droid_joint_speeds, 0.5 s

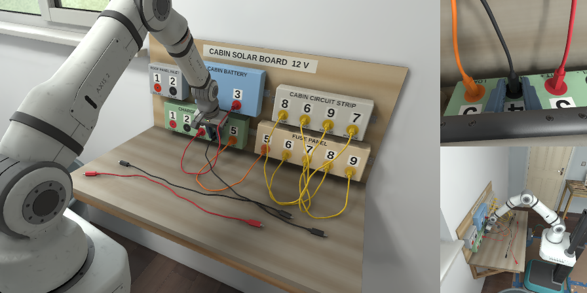R joints -8 46 92 0 18 1, 737 94 67, 41 6 -91, -13 99 0, 25. Torso joints 543. Camera -70 -435 547, 75 47 -48, 55 -83 6

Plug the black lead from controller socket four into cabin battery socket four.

[-0.03, -0.34, 0.32, -0.60, 0.08, 1.03, 0.78, 0.000]
